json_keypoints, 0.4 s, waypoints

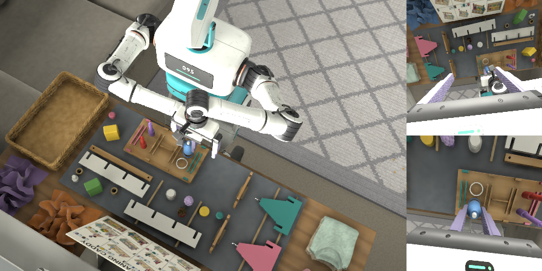R 303 89 93, 1 0 -100, 2 -100 0, 39. L 404 177 389, 0 0 -100, 0 -100 0, 128. Base. Camera 904 443 1583, -40 -20 -89, -49 87 3
{"right": {"points": [301.4, 89.2, 213.1, 301.9, 118.4, 93.0, 303.3, 59.8, 93.1]}, "left": {"points": [403.5, 176.9, 509.4, 403.6, 102.8, 389.4, 403.5, 250.8, 389.3]}, "base": [0.0, 0.0, 0.000]}

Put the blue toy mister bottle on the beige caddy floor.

{"right": {"points": [304.1, 88.7, 195.0, 303.2, 112.2, 75.0, 304.3, 64.8, 75.0]}, "left": {"points": [403.5, 176.9, 509.4, 403.6, 102.8, 389.4, 403.4, 250.8, 389.3]}, "base": [-0.1, 0.0, 0.000]}
